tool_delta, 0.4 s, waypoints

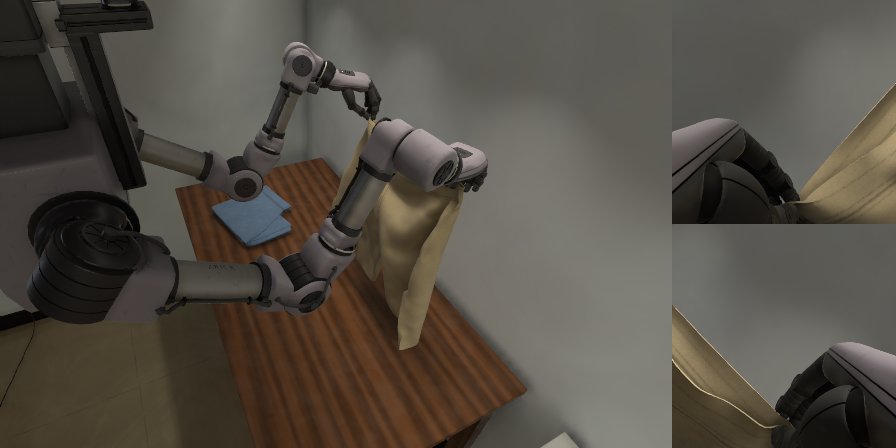R 254 430 651, 28 91 31, 60 -42 68, 0, tips 16 48 120, 22 61 126, 5 58 125, -11 53 122, -29 54 109. L 101 428 959, 42 91 3, -90 42 -7, 0, tips 16 -47 121, 21 -58 125, 5 -57 125, -11 -51 122, -29 -53 109. Base. Camera 1015, 3 64 77, 100 -4 0

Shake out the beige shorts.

R500486528500500500500t504519490i498480492m500490495r500501500l500500500 L499514528500500500500t503478488i499518492m500509495r500500500l500500500
